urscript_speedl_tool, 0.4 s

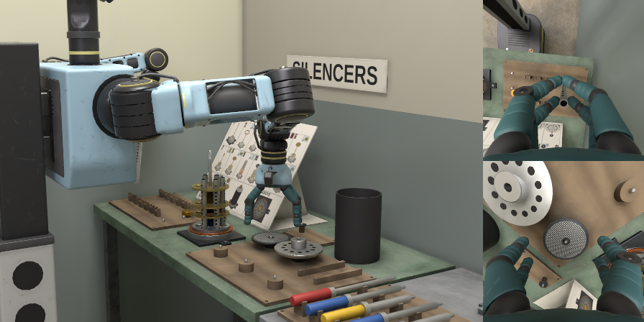R 73 433 1574, 0 100 0, -98 0 18, 99, tips 19 -58 131, 19 58 131, -19 58 131, -19 -58 131. L -305 290 1967, -26 95 -17, -57 -1 82, 0, tips 19 5 131, 19 -8 130, -19 -13 131, -19 14 131. Base. Camera 502, 0 18 98, 100 0 0

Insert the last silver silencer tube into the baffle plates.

speedl(in_tool([0.000, 0.000, 0.000, 0.00, 0.00, 0.00]), a=5) # right
rq_move(27) # right
set_thumb([0.000, 0.000, 0.000]) # right
set_index([0.000, 0.000, 0.000]) # right
set_middle([0.000, 0.000, 0.000]) # right
set_ring([0.000, 0.000, 0.000]) # right
speedl(in_tool([0.032, -0.256, -0.062, 0.10, -0.11, -0.30]), a=5) # left
rq_move(255) # left
set_thumb([0.000, 0.000, 0.000]) # left
set_index([0.000, 0.000, 0.000]) # left
set_middle([0.000, 0.000, 0.000]) # left
set_ring([0.000, 0.000, 0.000]) # left
set_base([0.000, 0.000, 0.000])
